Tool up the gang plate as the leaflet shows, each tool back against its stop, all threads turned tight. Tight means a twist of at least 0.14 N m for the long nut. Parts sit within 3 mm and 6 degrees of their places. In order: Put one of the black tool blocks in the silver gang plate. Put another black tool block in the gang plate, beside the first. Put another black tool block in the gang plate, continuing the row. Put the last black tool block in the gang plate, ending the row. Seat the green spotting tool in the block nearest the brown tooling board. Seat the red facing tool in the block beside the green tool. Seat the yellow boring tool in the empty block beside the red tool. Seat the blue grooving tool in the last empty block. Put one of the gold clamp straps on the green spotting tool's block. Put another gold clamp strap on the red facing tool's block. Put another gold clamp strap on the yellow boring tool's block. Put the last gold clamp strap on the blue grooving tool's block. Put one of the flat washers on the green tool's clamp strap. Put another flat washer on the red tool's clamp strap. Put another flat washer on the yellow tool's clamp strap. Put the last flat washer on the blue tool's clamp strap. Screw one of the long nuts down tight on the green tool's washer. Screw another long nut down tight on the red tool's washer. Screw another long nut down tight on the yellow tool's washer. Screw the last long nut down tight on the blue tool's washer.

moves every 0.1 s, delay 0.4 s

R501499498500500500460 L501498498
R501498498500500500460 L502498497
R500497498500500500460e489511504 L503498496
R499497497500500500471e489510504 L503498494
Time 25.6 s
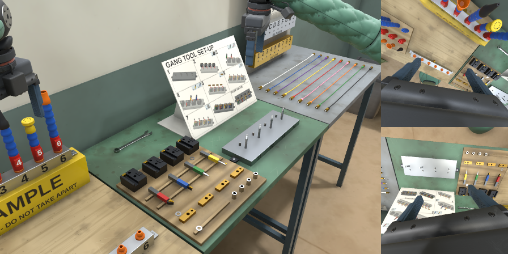C532 R548591493500600500461500408110e661587468 L414591392500600500539500592110e443555269

R497498497500501500500e488508504 L504499492e501503507
R496499496e487509505 L505499490e500506502
R493497496e483509505 L505498489
R491496496501501500500e483505505 L505498488
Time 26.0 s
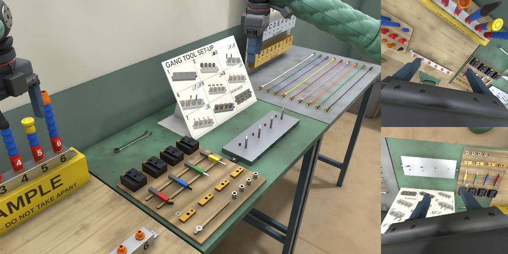C532 R547591493500600499461500408070e660588468 L415591391500600500539500592110e443555268

R491497495501502500500e483504505 L506499488
R492498495e486503504 L506498489e499503504
R494500496 L506498489
R489501495500502500500 L509498483
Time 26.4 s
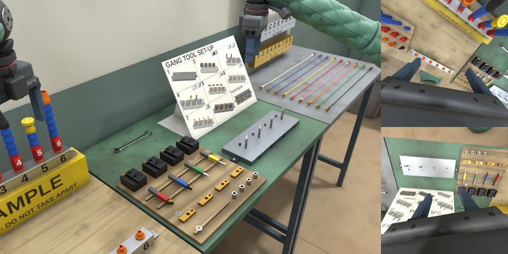C532 R546592493500600499460499408063e659589468 L416591388500600500539500592110e442555264

R475510490500504500500 L517498466
R462520485500505500500 L524498450
R454529481500506500500e461512510 L528499442
R453533482500507500500e461512508 L528499444
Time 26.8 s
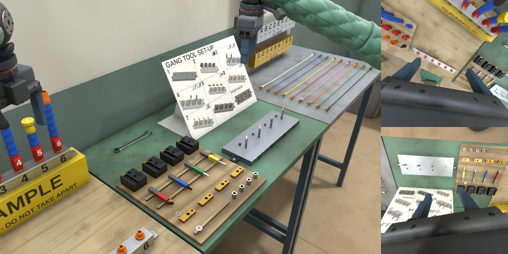C532 R542592491500600500458500409063e655589469 L419591383500600500539500592110e440555260

R454534483500507501500 L526499452
R454537484500506501500 L521498463
R453537485500506501500 L513498477
R453537484501507500500 L507499488
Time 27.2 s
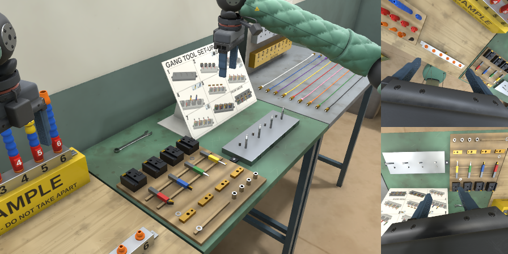C532 R525602486501600500451500413063e644593472 L428591363499600500539500592110e437555240

R454535483501507500500
R457535484500506501500
R464534486500505501500
R475534489
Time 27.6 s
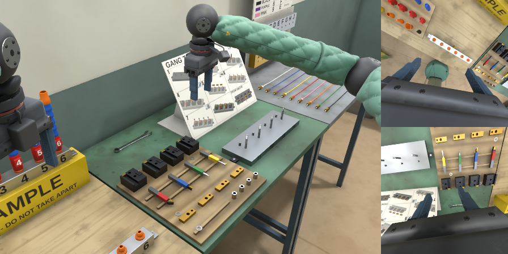C532 R505618480500600499443500418063e628599475 L435591350499600500539500592110e437555225

R485534493501502501500
R494534496
R498534498
R500532498500500500500
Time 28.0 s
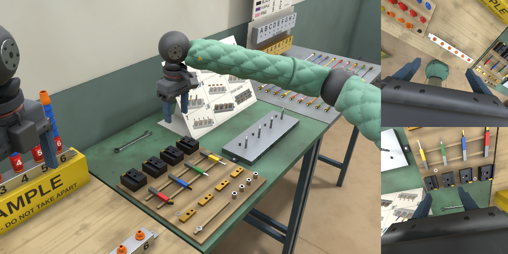C532 R488634474501600500436500423063e612606475 L435591350500600500539500592110e437555224

R500529498
R500521499
R501512499
R501504499
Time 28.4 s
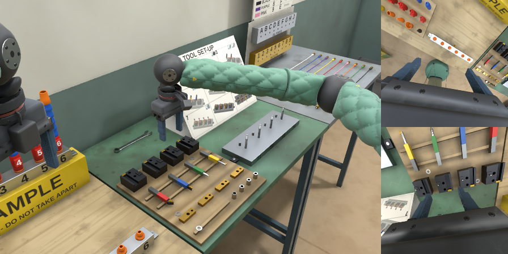C532 R485649473500600500435500424063e610611474 L436591350500600500539500592110e437555224

hold
hold
hold
hold
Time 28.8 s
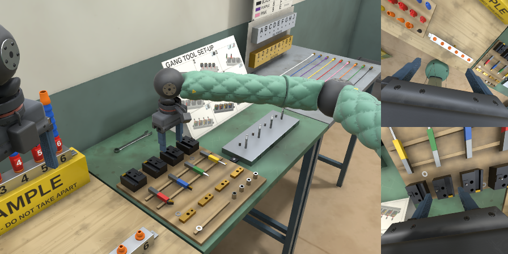C532 R485658473500600500435500424063e611614474 L436591350500600500539500592110e437555224

R501498498
R501497497 L501497497
R501496498
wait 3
R501503498
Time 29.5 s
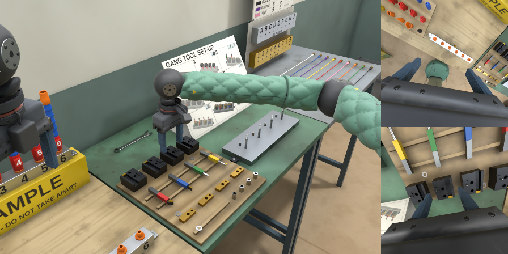C532 R485658472500600500435500424063e611614474 L436591349500600500539500592110e437555224

R501508498
R501513499e495504499
R501515499
R500514499
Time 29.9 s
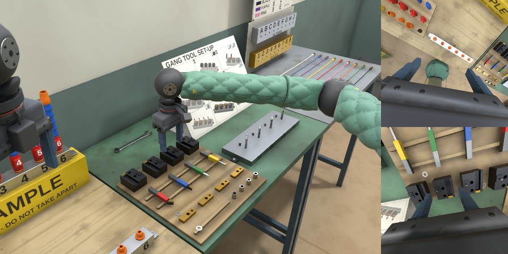C532 R485658472500600500435500424063e611614474 L436591349500600500539500592110e437555224

R500513499 L501499498
R500509499
R501505498
R501501498
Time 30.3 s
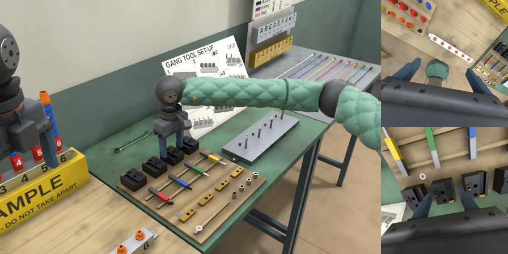C532 R485664472500600500435500424063e612615474 L436591349500600500539500592110e437555224

hold
R501498499500500500479
hold
hold
